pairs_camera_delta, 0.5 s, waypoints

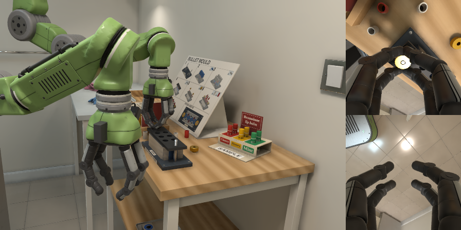R -108 132 534, -4 96 26, 94 13 -31, 28, tips 18 -22 147, 18 22 147, -18 22 147, -18 -22 147. L -51 28 916, -4 96 27, 91 15 -39, 0, tips 19 5 146, 18 -6 145, -18 -6 146, -18 5 146. Base. Camera 346, 4 -96 -26

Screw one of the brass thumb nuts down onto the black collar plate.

R: position x=-1 y=-1 z=+0 grip=+1 thumb thumb_x=+0 thumb_y=+0 thumb_z=+0 index index_x=+0 index_y=+1 index_z=+0 middle middle_x=+0 middle_y=+0 middle_z=+0 ring ring_x=+0 ring_y=+0 ring_z=+0 | L: position x=+0 y=-2 z=-1 rotation rx=-3.0 ry=+61.7 rz=+16.8 thumb thumb_x=-1 thumb_y=-10 thumb_z=-5 index index_x=+0 index_y=+17 index_z=-9 middle middle_x=+0 middle_y=+17 middle_z=-9 ring ring_x=+0 ring_y=-19 ring_z=-10
